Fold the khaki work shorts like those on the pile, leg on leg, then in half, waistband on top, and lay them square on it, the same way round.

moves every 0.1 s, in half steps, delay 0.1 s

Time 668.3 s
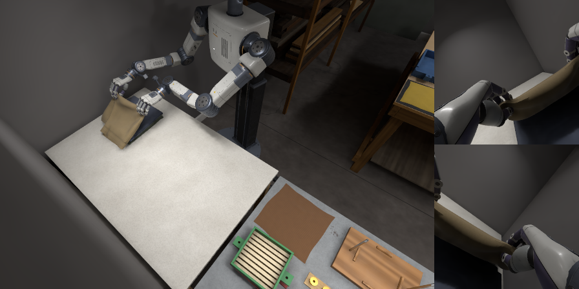C552 R352737520463581454449441438003t516543622i518561625m503560626r488554622l472555610e447723606 L393737489449579466551559562000t519456623i529441626m503443626r488447620l472447609e489701462

R511514515498500504500 L513512516497500503500e511522515
R514520519498500504500 L516518520e517532522
R516520520497500503500 L518522520497498503500e517530522
R517522522497500503500 L517522522497500503500e511522520
R516522524496500505500 L517524522497500503500e514526523
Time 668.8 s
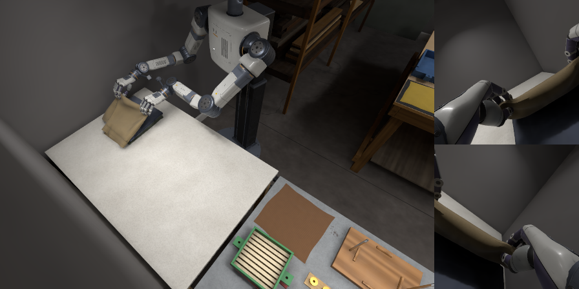C552 R356742525461579452451438439003t516543622i518561625m503560626r488554622l472555610e451724611 L397741494447577464550562560000t519456623i529441626m503443626r488447620l472447609e492707467

R518522525496500505500 L519524523497500503500e520530526
R519524523495500502500 L519524523496500505500e518528525
R519522523495502502500 L519522523494500504500
R517522522497500503500 L517520522l500501500e514520523
R516520520497500503500e517498516 L516518520497500503500e517522522
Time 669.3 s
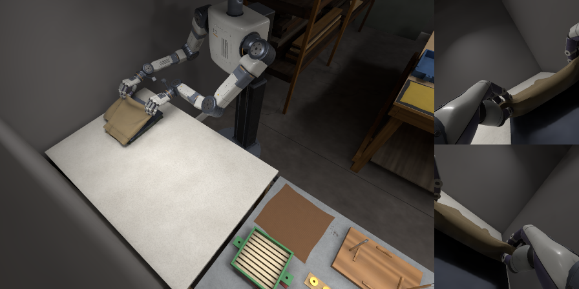C552 R360747530458576449452434441003t516543622i518561625m503560626r488554622l472555610e455722619 L401747500446574461548565558000t519456623i529441626m503443626r488447620l472447609e495713472

R512516518 L515516517497500503500e518522520
R512514514497500501500 L512514514
R507508509499500502500 L509510510
R504506506
L503500503
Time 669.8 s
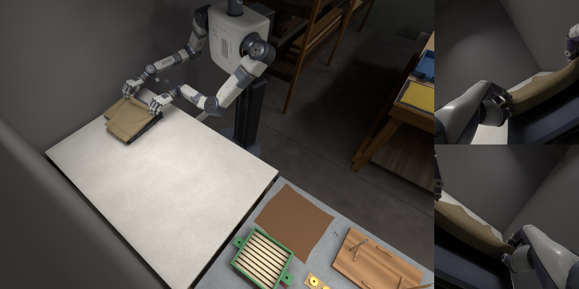C552 R362749532458575449453433442003t516543622i518561625m503560626r488554622l472555610e458723620 L403750502445573460547567558000t519456623i529441626m503443626r488447620l472448609e498716476

hold
hold
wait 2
R503502503 L504502502
R505504504497500501500 L505504504
R510506508 L510508508
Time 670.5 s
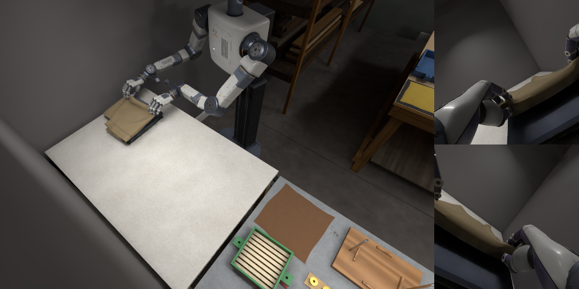C552 R363750533458574448453433443003t516543622i518561625m503560626r488554622l472555610e459723620 L404750502445573460547567558000t519456623i529441626m503443626r488447620l472448609e498716476

R512508512 L512508512
R514510514 L514510514
R512510514 L514510514e514512514
R511508511 L510508513e517514516
R507506509 L507506509e515514515
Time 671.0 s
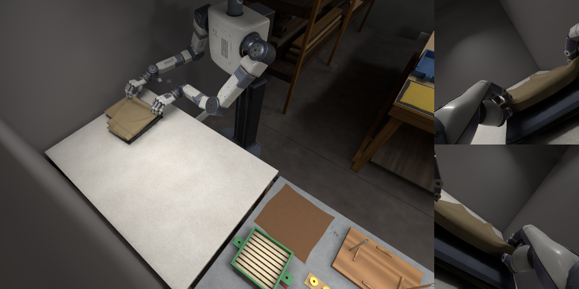C552 R365752536457574448453432443003t516543622i518561625m503560626r488554622l472555610e463725620 L406752505445573460547567558000t519456623i529441626m503442626r488447620l472448609e501718479

R504504506 L504502506
hold
hold
hold
R502500501503502499500t504527486i502480492m502488495
Rt503523489i502482494m502489496 L503500499t500478489i491517493m501509496r500498501l500497500
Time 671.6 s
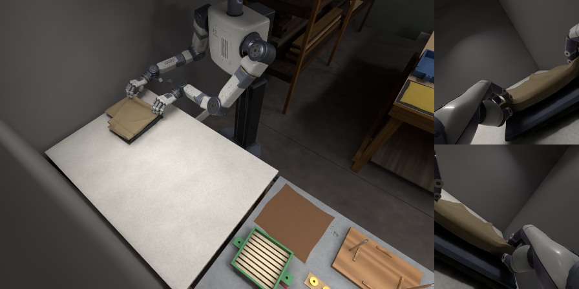C552 R366752536457574448453433443003t516543622i518561625m503560626r488554622l472555610e464725621 L407752506445573460547567558000t519456623i529441626m503442626r488447620l472448609e502719480

Rt502516493i502486495m501492496r500501500l500501500 Lt497496498i492509497m501503498r499495502l500494500
R500498500t499501499i501495498m500498498r500505500l500506500 Lt496510501i493500499m501497499r499492502l500490500
Rt498491502i501501500m500501499r500508500l501507499 L502498501t497513502i496499499m501496499r499492501l500493500
R501496503t498488502i500503500m500503499r500509500 L501496503t498512501i497499499r500496500l500494500
R503498503t498487501i500506500m500504499r500508500l500507500 L503496503t499511500i498495499m500495499r500495500l500493500
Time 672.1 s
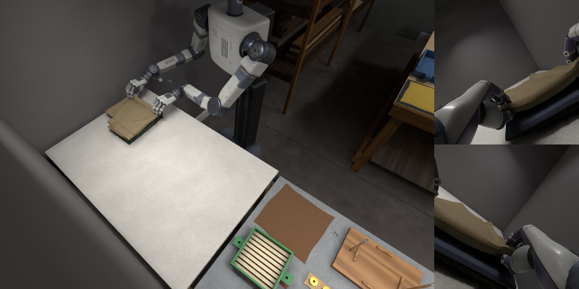C552 R366752536457575449452433443010t516536624i521560625m504561626r488560622l473561609e463724622 L407752506445573460547567557012t515466624i521439626m504439625r487439621l472439609e502720479

R502498505t499490500m500504500l500506500 L503496503t499508500i500495500m500496500r500496500
R505498504t500494500i500505500m500504500r500504500l500507500 L505498504t500504500i501494500m500495500r500494500l500494500
R504496506t501496500i500505500m500505500r500505500l500507500 L504498506t500503500i501494500m500494500r500494500l500494500
R506496507501500498500 L505498509
R507496509503500497500t500497500i500505500m500505500r500505500l500505500 L506496511501500498500t501504500i500495500m500495500r500495500l500494500
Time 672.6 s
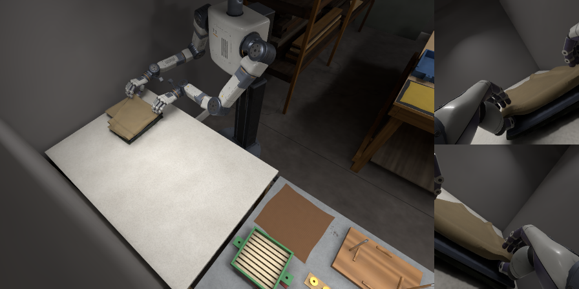C552 R367751538457575449452433443029t515524624i521568625m504568625r487569622l473571609e464723624 L408752507445573460547567558029t514476624i521432625m504432625r487431621l472429609e502720480

R508498512t500497500m500504500l500504500 L508496512503500497500
R510496513503500497500t500496500i500504500m500504500r500504500l500504500 L510496513504500495500t500504500i500496500m500496500r500496500l500496500
R513498516503498497500m500503500 L511498515503500497500
R514496519506498496500t500497500i500503500m500503500r500503500l500503500 L512498518503500497500t500503500i500497500m500497500r500497500l500498500
R515498521 L515498521503500497500e500500504
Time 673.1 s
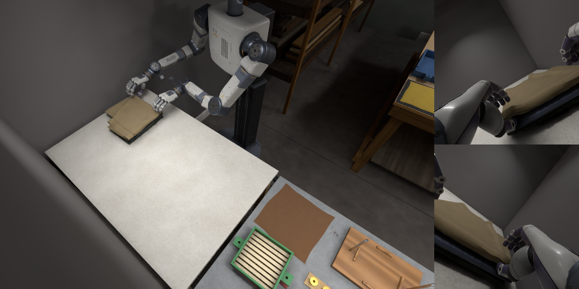C552 R369751541460577451451436440039t515520624i521574625m504574625r487574622l473576609e464719630 L410751511446575462549564559039t515480624i521426625m504426625r487426621l472424609e503721481

R515496521503500497500i500501500l500501500 L517496522503500497500t500501500e496496500
R518496520503500497500 L517494522503500497500e492494499
R516490520503500497500 L518492520504500495500e494496500
R516488520504500495500 L516488518506500496500e496498498
R515484517504500495500e509484521 L515484517
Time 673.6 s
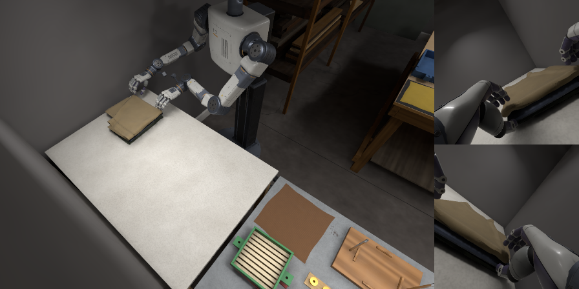C552 R373749546462580453449440438042t515518624i521575625m504575625r487576622l473578609e466715636 L415750516449578465551561561041t515481624i521425625m504425625r487424621l472423609e502720481

R514480512505500498500e509490515 L512480512503500497500
R511476509503500497500e511496509 L511478509503500497500
Re510500502 L507484505503500497500
R502494501
L500500500
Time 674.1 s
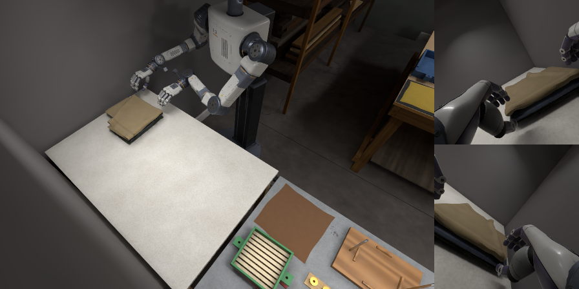C552 R376745549464582456448443437042t515518624i521575625m504575625r487576622l473578609e468714638 L417745518450580467552558563041t515481624i521425625m504425625r487424621l472423609e502719481

hold
hold
hold
R501492498502500501500t500497500i500502500m500502500r500503500l500503500 L501494498t500503500i500498500m500497500r500497500l501497500
R503486499503500499500t500495500i500505500m500505500r500505500l500505500 L503488499501500498500t500505500i500495500m500495500r500495500l501494500e508508501
R503480497503500499500 L503480497
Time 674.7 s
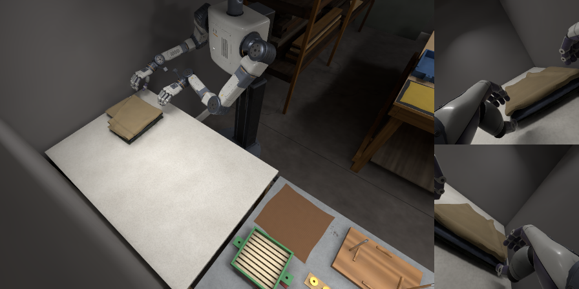C552 R376745548464582456448443436044t515517624i521576625m504576625r487577622l473579609e468714637 L418745518450580467552558563044t515483624i521424625m504423625r487423621l472421610e502720481

R505476498503500497500t500495500i500505500m500505500r500505500l500504500 L506476496503500497500t500505500i500495500m500495500r500495500l500495500
R505468493503500497500t500496500i500504500m500504500r500504500l500504500 L508468492503500497500t500504500i500496500l500497500
R505464493506502496500t500495500i500505500m500505500r500505500l500505500 L508466490504500495500t500505500i500495500m500495500r500495500l500496500
R508462490506500496500t500496500i500504500r500504500l501502500 L512462488504500495500t500504500l500497500
R509458489506500496500t500495500i500505500m500505500r500505500l500503500 L512458486505498493500t500505500i500495500m500495500r500495500l500496500
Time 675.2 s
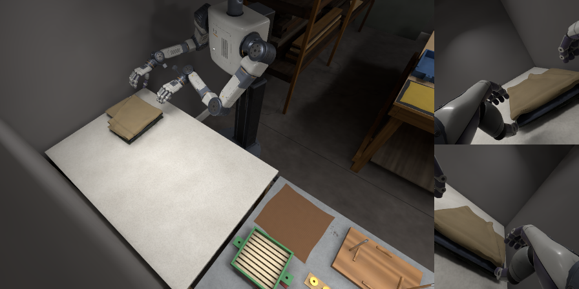C552 R378738547466585459446447435059t515510624i521584625m504584625r487584622l472587609e469717635 L419738517453583470554554564058t515490624i521416625m504416625r487416621l473414610e503720479

R511456485506500496500l501501500 L517454481505498493500t500504500r500496500
R511454483507502494500t500495500i500505500m500505500r500505500l500503500 L517454479507500494500t500505500i500495500m500495500r500495500l500496499e497492477
R513454479507500494500l500503499 L520454474507500494500t500504500l500496499e497492471
R514452478507500494500t500494500i500505500m500505500r500505500l499506498 L521452470507500494500t500505500i500495500m500495500r500495500l500494498e498492473
R515454474507500494500 L525452467505498493500t500504500m500496500e503492473
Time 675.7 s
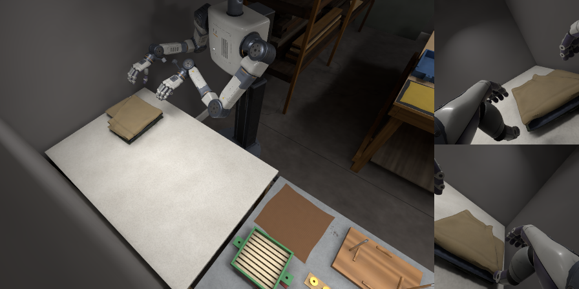C552 R381727544470588464444453432071t515504625i521590626m504590625r487591622l473591609e465719631 L424727512457587474556548567071t515496624i521410625m504410625r487410622l472408608e502719473

R516454472507500494500t500494500i500505500m500505500r500505500l500505498 L525454465505500493500t500505500i500495500m500495500r500495500l500496498e496482464
R515456469506500496500m500504500 L526458463505500493500t500504500m500496500l500497499e491476455
R516458468506500496500t501495500i500505500m500505500r500505500l500504498 L528458460505500493500t500506500i500495500m500495500r500495500l500495498e503492467
R516460466507500494500m500504500 L528460458505498493500l499495498e522512490
R516462466507500494500t500495500i500505500m500505500r500505500l500504498 L528462460507498494500t500505500i500495500m500495500r500495500l499495497e534526507
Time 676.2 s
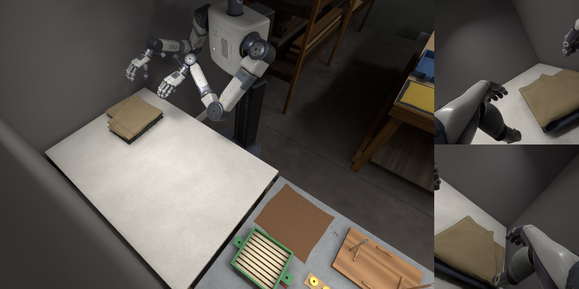C552 R385715536474592470441460430087t515496625i521598626m504597625r487598622l472598606e456719625 L431715502463590478559541570087t514505624i521402625m504402625r487402622l472402606e504717465

R516464468504500495500t500497500 L528466460505500493500e534526512
R515470469504500495500t500496499i500505499m500505500r500505500l500504498 L525470461504500495500t501504499i500495500m500495500r500495500l500496498e531524513
R514474471503500497500 L523474464503500497500e527520513
R511478474503500497500t500496499i500504499m500505500r500505500l500504498 L519478469503498497500t501505499i500496499m500495500r500495500l499494497e521516513
R508482480503500497500t500496499 L517482475e515512511
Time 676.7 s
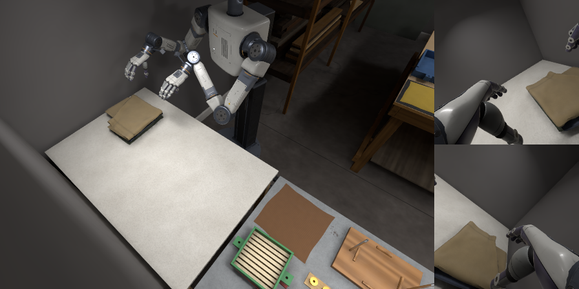C552 R388708529476593473440464429096t515491624i521604625m504603625r487604622l472602603e447719618 L437708493466592482560536571096t515509624i521396625m504397625r487396622l472398604e511722468

R506486485 L512486481501500498500l500498499e511508509
R504492491 L506494490
hold
L500500500
hold
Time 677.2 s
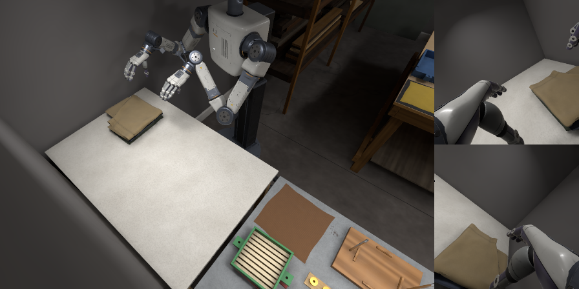C552 R389706526478594474440466428096t515487623i521606624m504606625r487607622l472605602e444718616 L439706490467593483560535572096t516513623i521394624m504394625r487393622l472396602e513723469

hold
hold
hold
hold
hold
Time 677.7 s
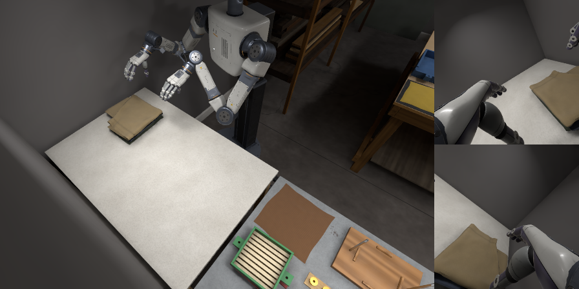C552 R389706526478594474440466428096t515487623i521606624m504606625r487607622l472605602e444718616 L439706490467593483560535572096t516513623i521394624m504394625r487393622l472396602e512723469

hold
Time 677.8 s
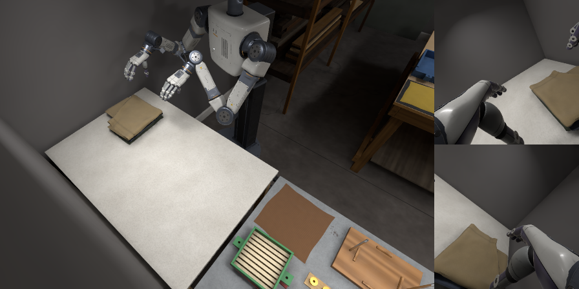C552 R389706526478594474440466428096t515487623i521606624m504606625r487607622l472605602e444718616 L439706490467593483560535572096t516513623i521394624m504394625r487393622l472396602e512723469

hold
hold
hold
hold
hold
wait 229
done
